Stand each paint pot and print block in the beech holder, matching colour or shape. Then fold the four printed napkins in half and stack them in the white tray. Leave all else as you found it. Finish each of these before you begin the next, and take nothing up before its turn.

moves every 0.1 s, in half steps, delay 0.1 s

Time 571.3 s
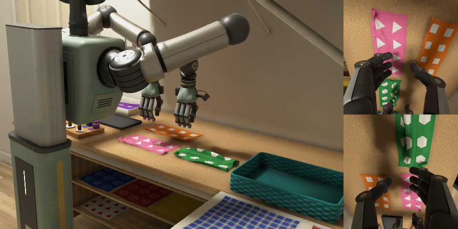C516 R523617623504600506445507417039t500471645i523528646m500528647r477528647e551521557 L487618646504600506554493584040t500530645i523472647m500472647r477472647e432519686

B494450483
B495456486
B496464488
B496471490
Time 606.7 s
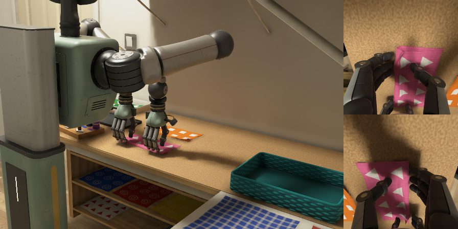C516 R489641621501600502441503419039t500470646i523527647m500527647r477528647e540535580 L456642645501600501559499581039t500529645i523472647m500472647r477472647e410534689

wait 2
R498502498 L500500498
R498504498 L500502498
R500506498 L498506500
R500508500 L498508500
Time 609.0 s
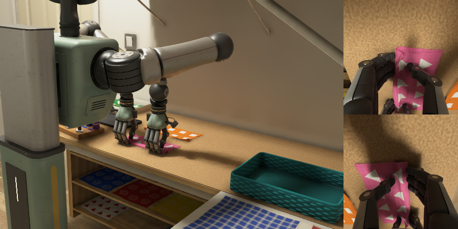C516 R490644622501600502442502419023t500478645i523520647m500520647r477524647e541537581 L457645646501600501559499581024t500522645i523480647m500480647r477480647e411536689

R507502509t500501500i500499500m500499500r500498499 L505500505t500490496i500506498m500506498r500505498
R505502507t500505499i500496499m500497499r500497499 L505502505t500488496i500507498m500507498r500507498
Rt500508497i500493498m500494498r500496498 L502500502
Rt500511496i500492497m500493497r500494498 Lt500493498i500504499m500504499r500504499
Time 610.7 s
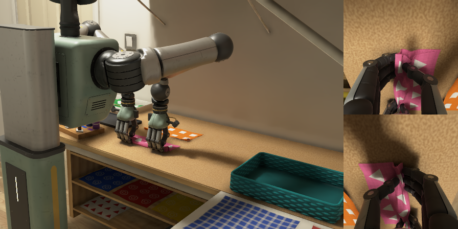C516 R491644624501600501442502419005t500488643i523511646m500511646r477514646e540538581 L458645648501600501559499581006t500512644i523488646m500488646r477488646e410536689

Rr500495498 Lt500491496
Rt500507497i500496499m500495498r500496499 L498498500i500504499m500504499r500504499
Rt500506498
Rm500494498 Lm500505499
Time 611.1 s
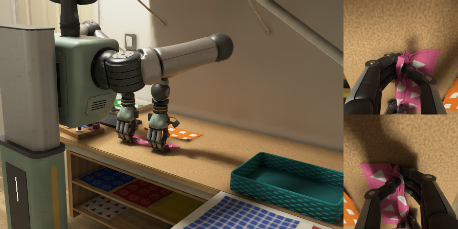C516 R492644624501600501441502419001t500492642i523506644m500511646r477509645e540538581 L458645648501600501559499581000t500507642i523493644m500489646r477493644e410536689

Rt500506498 Lt500494498m500506498
Rr500498499 Li500501500
Ri500498500m500493498 Lr500502500
Li500501500m500507498
Rt500507497 L500500498i500501500
R500500500r500497499 Lt500494497r500502499
Li500501500
Lt500493497r500502499
Ri500498499m500492497
hold
R500498500 L500496500i500501500m500508498
R500492500 L500492502
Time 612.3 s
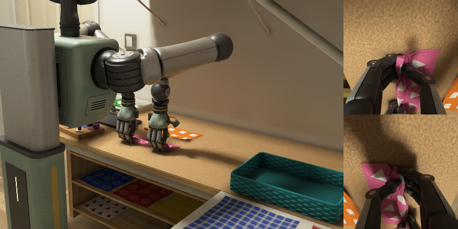C516 R492644624501600501442501419000t500493642i523505645m500511647r477508645e540537581 L458645648501600501559499581000t500506642i523496644m500489646r477494644e410536689

R502486502 L501488504
R503482504 L503482504r500503499
R503480506 L503480504
R503480506 L503480504
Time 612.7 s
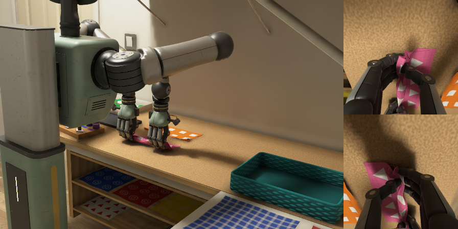C516 R492642624501600501442502419000t500493642i523504644m500511647r477508644e540536580 L459642649501600501559499581000t500506642i523496644m500489647r477494644e410535689

R505480503 L503480506r500502500
R505478503 L503480506i500501500
R503480504 L503480504
R503482504 L503482504t500492497
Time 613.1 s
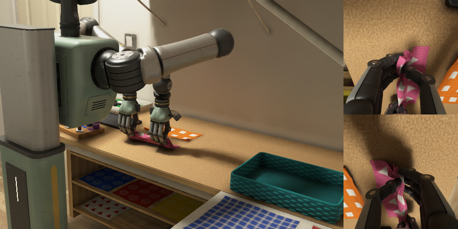C516 R493637626501600501442502419000t500493642i523504644m500511647r477508644e540533579 L460638650501600501559499581000t500506642i523496644m500489647r477495645e408532689

R503486504 L501486504m500509497
R500490502 L500490502
R500494500 L500494500i500501500r500503499
L498496500t500492496
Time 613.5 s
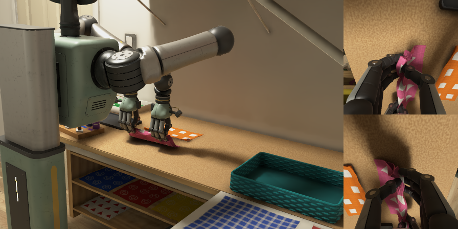C516 R494634627501600501442501419000t500493642i523504644m500511647r477508644e540532579 L460635651501600501559499581000t500506643i523497644m500488647r477495645e407530689

hold
hold
hold
R501486504502502498500 L500488502502500498500
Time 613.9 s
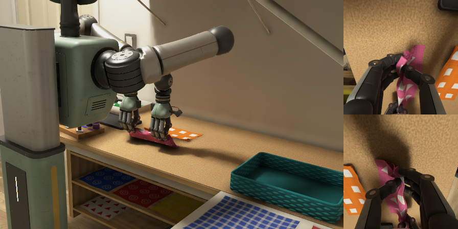C516 R494634627501600501442502419000t500493642i523504644m500511647r477508644e540532579 L460635651501600501559499581000t500506643i523498645m500488647r477496645e407530689

R505474507504502497500 L505476507504500497500e495480497
R507462509505500495500 L508462513507500495500e493468493
R510454513507500495500 L509454517509500495500
R511450519507502495500e493466491 L511452521507502495500
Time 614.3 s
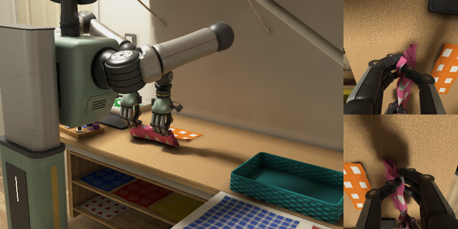C516 R495628629504600505441506419000t500493642i523504644m500511647r477508645e540528578 L462629654504600505559494580000t500506643i523498644m500488647r477496645e406526688

R513454522507502493500 L514454524507502493500
R514458528509502493500 L514460530509502493500
R514464530507502495500e486468498 L517464534507502495500
R517468532507504495500e478460503 L519466536507502495500
